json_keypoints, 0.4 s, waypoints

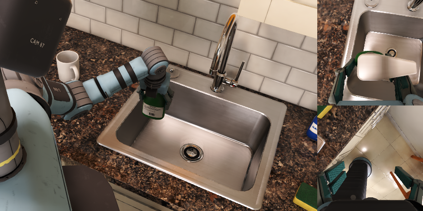R 553 -211 1126, 0 0 -100, 0 -100 0, 120. L 447 475 1006, 21 31 -93, 82 -57 -1, 76. Camera 72 -312 1789, 33 66 -68, 93 -36 10
{"right": {"points": [553.1, -211.3, 1246.3, 553.0, -141.4, 1126.2, 552.9, -281.4, 1126.3]}, "left": {"points": [421.9, 437.7, 1117.1, 486.2, 447.1, 1005.4, 407.9, 502.1, 1005.9]}}

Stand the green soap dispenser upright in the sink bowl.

{"right": {"points": [552.9, -211.6, 1246.2, 552.8, -141.6, 1126.2, 552.8, -281.6, 1126.2]}, "left": {"points": [431.4, 423.5, 990.7, 493.8, 425.8, 879.7, 432.6, 485.8, 879.6]}}
